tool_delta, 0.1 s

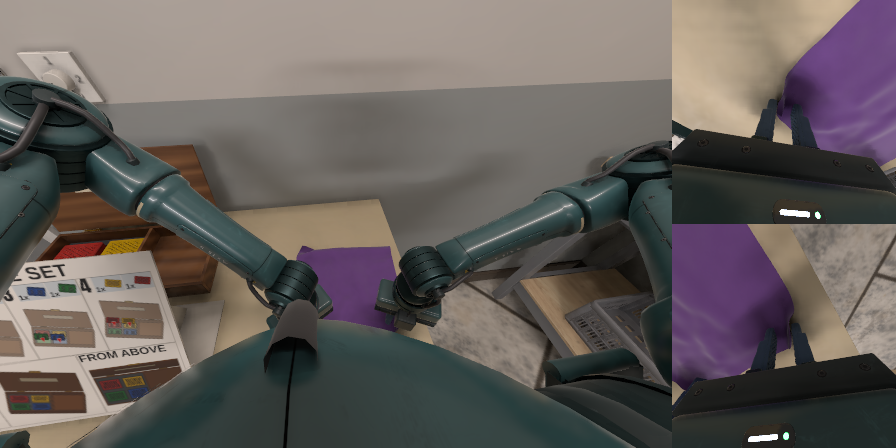R 133 508 173, -1 100 -1, 95 0 -30, 22. L -63 510 152, 0 100 1, 79 -1 61, 21. Base. Head -8 48. Camera 526, 0 74 67, 100 0 0

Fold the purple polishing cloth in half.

R499504500500500500505 L499496499500500500506 B500500500 E500500
